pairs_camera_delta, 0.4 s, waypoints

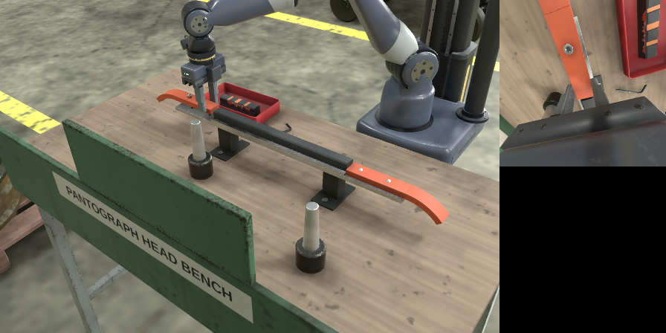R -108 -162 1294, 6 80 59, 64 -49 60, 33. Base. Camera 744, -5 -81 -59

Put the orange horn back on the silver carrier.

position x=+3 y=+11 z=+5 rotation rx=+0.2 ry=-0.2 rz=+0.2 grip=-33 | base forward=+0 left=+0 turn_left=+0.0
